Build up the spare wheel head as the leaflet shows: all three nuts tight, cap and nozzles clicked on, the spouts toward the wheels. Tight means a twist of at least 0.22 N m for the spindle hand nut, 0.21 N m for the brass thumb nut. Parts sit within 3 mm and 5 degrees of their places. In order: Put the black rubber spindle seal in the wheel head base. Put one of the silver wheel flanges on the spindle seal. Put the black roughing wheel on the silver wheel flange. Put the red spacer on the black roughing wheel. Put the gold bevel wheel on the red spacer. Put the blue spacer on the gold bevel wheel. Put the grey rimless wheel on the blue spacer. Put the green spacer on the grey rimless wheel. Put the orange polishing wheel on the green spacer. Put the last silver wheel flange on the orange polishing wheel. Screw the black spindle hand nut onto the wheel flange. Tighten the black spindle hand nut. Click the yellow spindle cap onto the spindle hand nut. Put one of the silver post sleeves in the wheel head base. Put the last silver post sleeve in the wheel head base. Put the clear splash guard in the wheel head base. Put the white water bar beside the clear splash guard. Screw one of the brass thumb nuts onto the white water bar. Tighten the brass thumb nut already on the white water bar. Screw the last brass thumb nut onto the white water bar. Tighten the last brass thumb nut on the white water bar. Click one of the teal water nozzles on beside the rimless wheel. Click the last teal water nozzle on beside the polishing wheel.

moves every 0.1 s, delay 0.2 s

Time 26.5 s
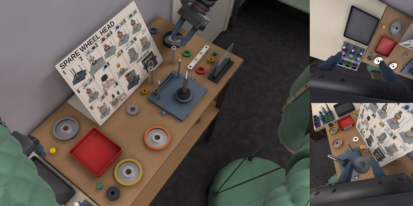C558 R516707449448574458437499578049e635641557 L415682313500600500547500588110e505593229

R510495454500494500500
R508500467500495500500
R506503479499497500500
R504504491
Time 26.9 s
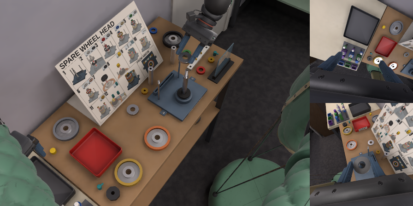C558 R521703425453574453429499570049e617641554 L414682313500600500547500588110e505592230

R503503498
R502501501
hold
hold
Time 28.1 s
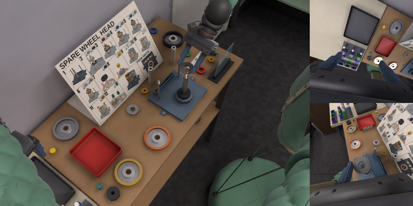C558 R522709419455575451426500568049e612645552 L415682313500600500547500588110e506593229

R503520500
R502522501e496515497
R501524501e495513497
R501526500e495516497
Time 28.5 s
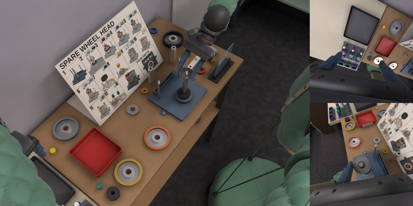C558 R522717419455575451426500568049e612651552 L414682313500600500547500588110e506593229

R501530500e495520496
R501533500e496522496
R502532500e497523495
R501530500e497521496
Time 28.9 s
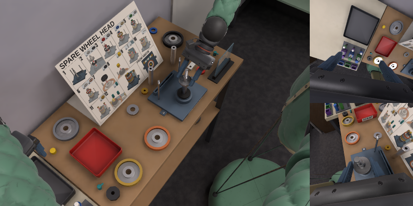C558 R522729420455575451426500568049e611659551 L415682313500600500547500588110e505593229

R501525500e497516497
R502517500
R502510500500500500514
R501504500500500500507
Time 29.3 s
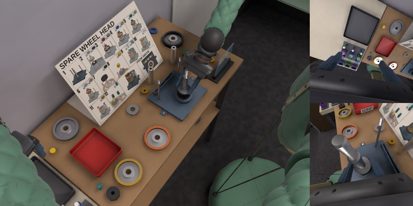C558 R522742420455574451426500568049e611668549 L415682313500600500547500588110e505593229

hold
hold
hold
hold
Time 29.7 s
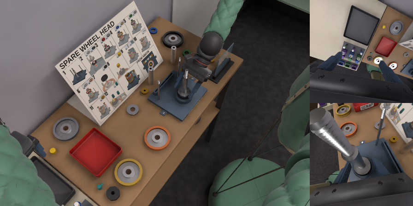C558 R522746419455574451426500568063e611670549 L414682313500600500547500588110e506593229

hold
hold
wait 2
R505493504
R509487508
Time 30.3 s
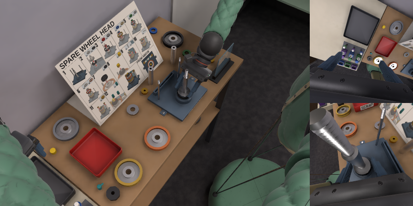C558 R522746419455575451427500568056e611670549 L415682313500600500547500588110e505593229

R515478515
R520472521500500500503e526471512
R521473527e532469512
R520480531500500501506e536472510
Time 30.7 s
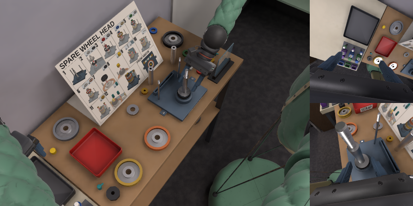C558 R526739424455575451427500568056e617666552 L414682313500600500547500588110e506593229

R517490536
R513497539499500500506
R509505540499500500500
R505509540499500501506e527486503
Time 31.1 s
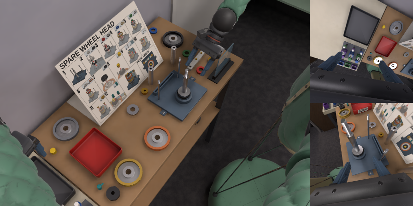C558 R534732439454574451427499568071e635654557 L415681313500600500547500588110e506593229

R502510539
R498508537499500501507
R492507540
R488507540500500500508
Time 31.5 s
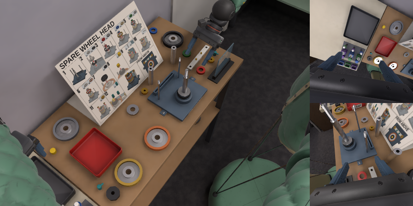C558 R535736456453573450427500568084e649648558 L415682313500600500547500588110e505593229

R483506544500500501500
R480507548499500501509
R477508552499500501500e497508500
R475508554499500501507e494511500
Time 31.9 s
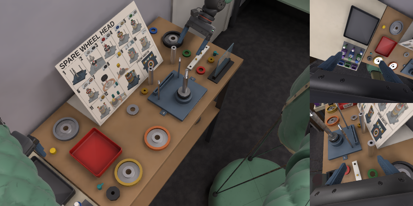C558 R528739474452572449427500568100e655647558 L414682313500600500547500588110e505593230

R477509548499500502500e490515499
R481511540
R487513528
R493514517
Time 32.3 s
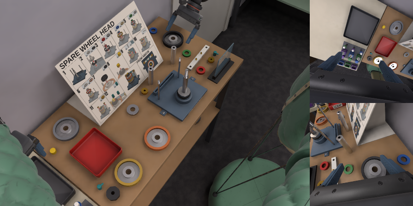C558 R517744496451570447426500568108e655651558 L414681313500600500547500588110e505593229

R498511508
R500507503
R501503500
hold
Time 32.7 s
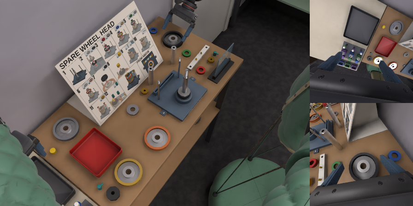C558 R514749503451570448426500568108e653655558 L415682313500600500547500588110e505593229

hold
hold
R501502499499500500500
R501506499
R501512499
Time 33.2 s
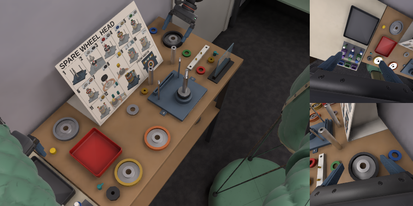C558 R514750503451570448427499568108e652656558 L415682313500600500547500588110e505593229

R500515500
R500512500
R501508500500500500460
R502504500500500500460
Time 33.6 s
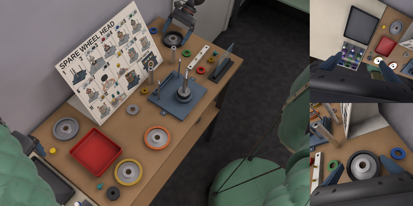C558 R514755502451569447426500568108e651659558 L415682313500600500547500588110e505593229

R502500500500500501460
R502499500500500500490
R502500500500500500490
R501499500500500500490
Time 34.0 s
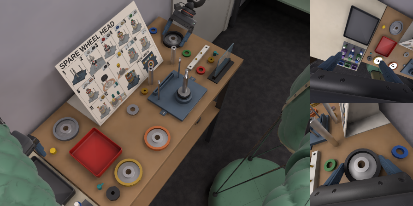C558 R514757502451569447427500568099e650660557 L415681313500600500547500588110e505593229

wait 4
R501496500
R502491500e496495501
R503480497
R505470492
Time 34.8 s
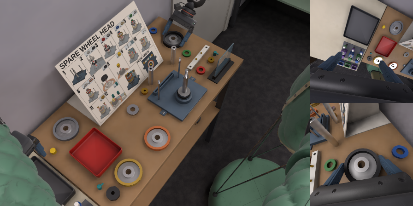C558 R514757502451569447427500568099e650660557 L415682313500600500547500588110e505593229

R508462484
R512456476 L502498499
R515453470e507478501
R516452466
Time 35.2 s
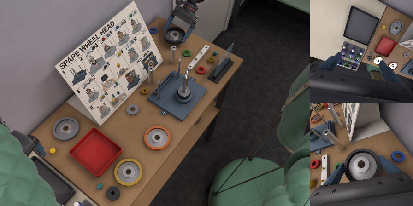C558 R516746499451569447427500568099e654654558 L415681313500600500547500588110e506593229

R516451462
R516455462
R513459459
R509463455e487484501
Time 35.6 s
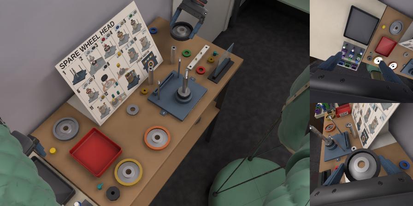C558 R522726484451570447427500568099e659644558 L415681313500600500547500588110e506593229

R505471452e474484500
R502476448e465484500
R498482444e455488499
R496485441e445490496
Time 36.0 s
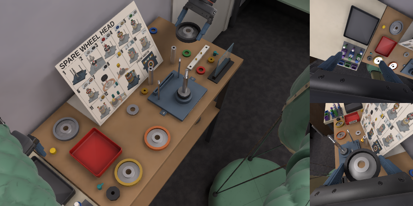C558 R526711465451570447427500568099e656637558 L415681313500600500547500588110e505593229

R495489441e440496493
R495489441e440502492
R497492449e447507491
R498495458e454510490
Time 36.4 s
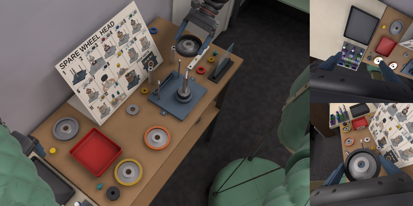C558 R524705440451570447427500568099e635632557 L414682313500600500547500588110e505593230

R500499471e467508493
R501503484e479507495
R501503493e487506496
R502503499e494504498
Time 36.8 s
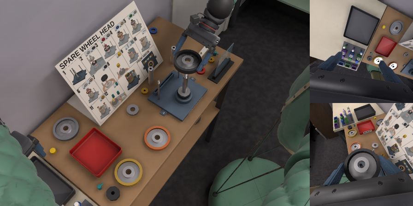C558 R522704421451570447427500568099e617636553 L414682313500600500547500588110e506593229

R502501500e496502499
Re496500499
hold
hold
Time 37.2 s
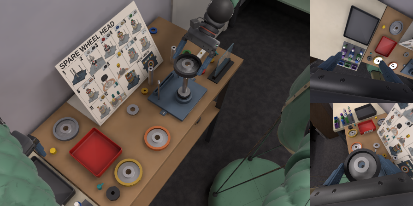C558 R522705419451569447427500568099e614638553 L415681313500600500547500588110e506593229

R501500501500500501500
R501501501
R502504500
R502508500
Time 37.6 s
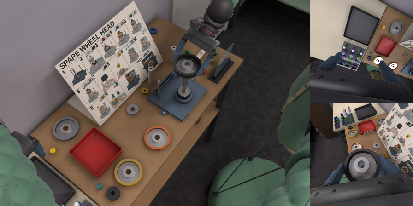C558 R522706419451569447427500568099e614639553 L414682313500600500547500588110e506592229

R502512500e495507499
R502514500e494508498
R502516500e494512498 Le493500508
R502519500e495515498
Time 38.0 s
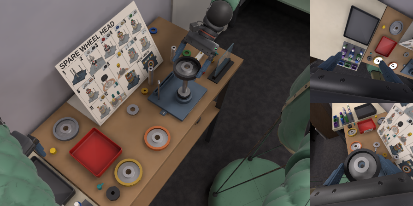C558 R522710419451569447427500568099e614642552 L415681313500600500547500588110e506593229

R502521500e495516498
R502521501e496516498
R502524501e495517497
R502529500e496521498
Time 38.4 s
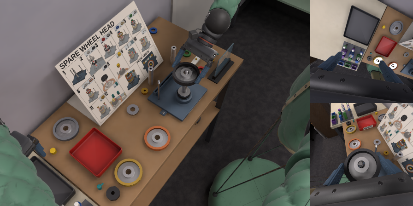C558 R522719419451569447427500568099e613648552 L414681313500600500547500588110e505593229

R501531500e495524496
R501532500e495523496
R501528500e495520495
R502523500e496516496
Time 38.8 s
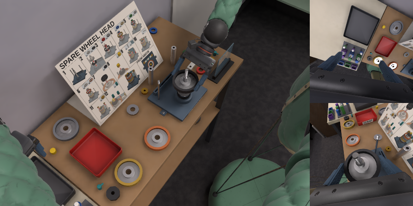C558 R522731419451569447427500568099e613658551 L415682313500600500547500588110e505593229

R502515500
R502509500500500500514
hold
hold
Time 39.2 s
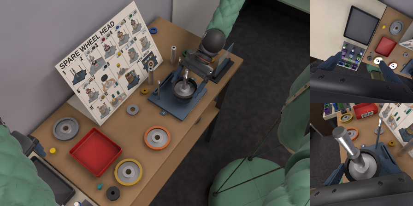C558 R522742419451569447427500568099e613666550 L414682313500600500547500588110e506593229

hold
hold
hold
R504495504
R508489508
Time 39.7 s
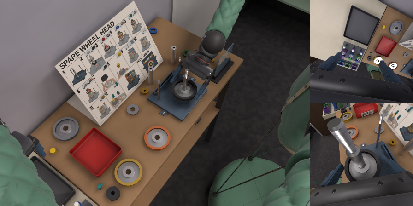C558 R522743419451569447427500568110e613666550 L415681313500600500547500588110e506593229

R514481513
R519477517e519470509
R518476519500499500500e519466508
R516479517501498499492
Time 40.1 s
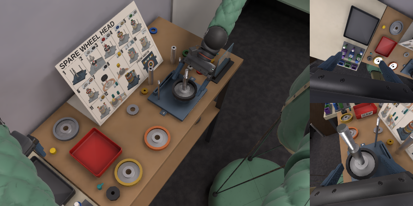C558 R525739423451569447427500568110e618662552 L414682313500600500547500588110e506593229

R514485516501496499500
R512490516502493498482
R512495519504489497500e499457499
R513498524505486497482e502460499
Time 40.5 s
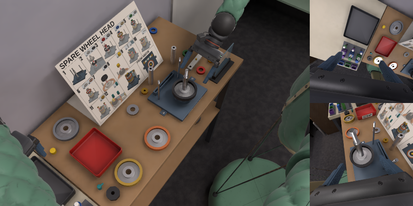C558 R532730430453570446425500566102e627649556 L415681313500600500547500588110e505593229

R515500527505485497500e506468499
R516501529506484496486e513488501
R516504529506483497500e516505502
R518511529506483497492
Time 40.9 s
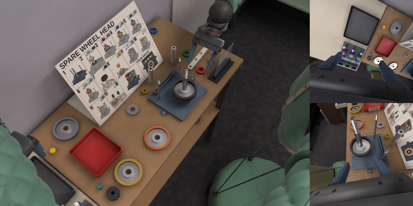C558 R537730440466575443414499550070e632633556 L414682313500600500547500588110e505593229

R514516524505486498500e509517502
R510522518504489498500e504523502
R507525511503493499500
R503526505
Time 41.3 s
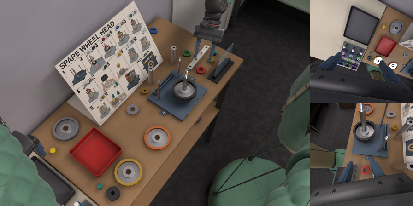C558 R543734452483581444404499529048e640637558 L415681313500600500547500588110e505593229

R502525502
R502522501
R502516501
R502510500
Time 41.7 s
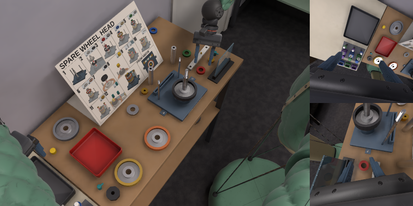C558 R544745455487582445403500523048e639644558 L414682313500600500547500588110e505593229

R501504500
hold
hold
R501502500
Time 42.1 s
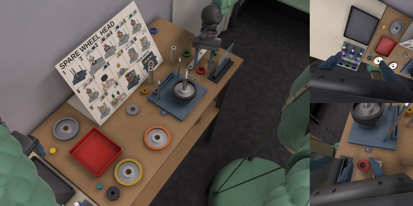C558 R544751455487583445403500523048e638647558 L415681313500600500547500588110e506593229

R501507500501499499500
R501512501e486504498
R501515501e487505498
R501513500
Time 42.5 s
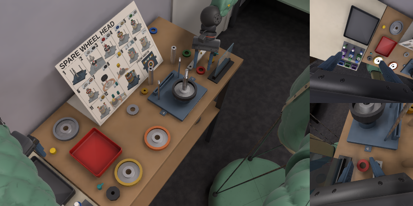C558 R544753455488583446402500522048e636647557 L415681313500600500547500588110e506593229

R502509500500500500460
R502503500500500501460
R501500500500500501460
R501499500500500500490
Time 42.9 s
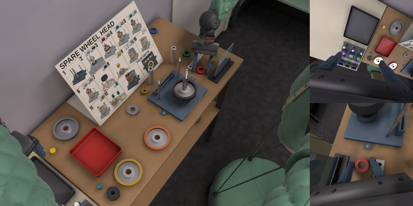C558 R544758455488583446402500522040e634649557 L414682313500600500547500588110e505593229

R501499501500500500490
R501499501500500500490
hold
hold
hold
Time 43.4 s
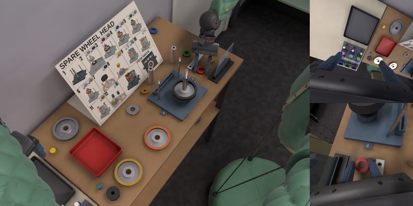C558 R544758456488583446402500522039e634649557 L414682313500600500547500588110e505593229

hold
R501496500
R501491500
R501481499
R500472497
R499462494e500484501
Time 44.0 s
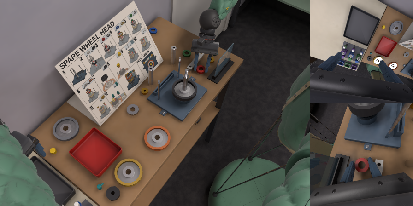C558 R544756456488583446402500522039e634649557 L414682313500600500547500588110e505593229

R497454492e499480500
R495447489e498478500
R493445486e494478499
R490446482e487477498
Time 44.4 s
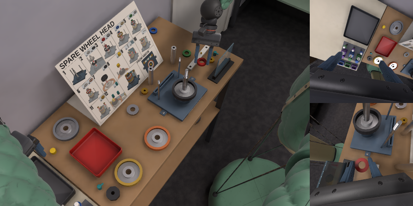C558 R543739453488583446402500522039e637641557 L415682313500600500547500588110e506593229

R488452478e479479496
R485457473e469479493
R482463467e459480490
R479471461e451483487
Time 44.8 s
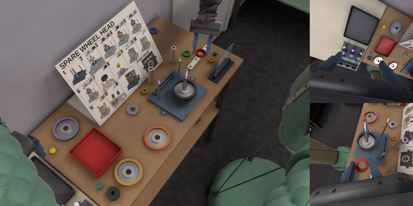C558 R537717444488583446402500522039e633631556 L415681313500600500547500588110e505593229

R478478459e447484484
R480486462
R483491468
R489498479
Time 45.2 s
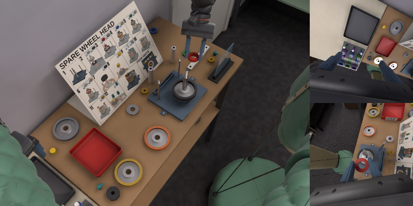C558 R528706427489583446402501522039e614622551 L414682313500600500547500588110e505593229

R494502488
R499503495
R501503499
hold
